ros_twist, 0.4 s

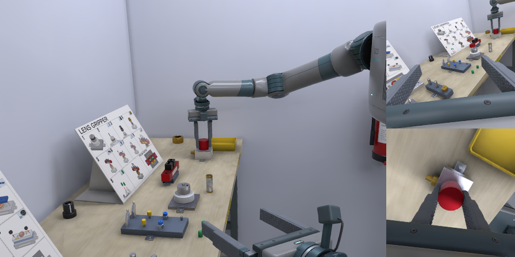R 674 -501 62, 0 0 -100, -99 -17 0, 46. L 578 429 199, 56 -83 -7, -83 -55 -11, 128. Base. Camera 615 1039 551, 7 -96 -26, -100 -6 -5

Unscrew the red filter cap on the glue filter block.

right_twist: {linear: {x: 0.000, y: 0.000, z: 0.003}, angular: {x: -0.01, y: -0.01, z: 1.80}}
right_gripper: {position: 0.036}
left_twist: {linear: {x: 0.000, y: 0.000, z: 0.000}, angular: {x: 0.00, y: 0.00, z: 0.00}}
left_gripper: {position: 0.128}
cmd_vel: {linear: {x: 0.000, y: 0.000}, angular: {z: 0.000}}
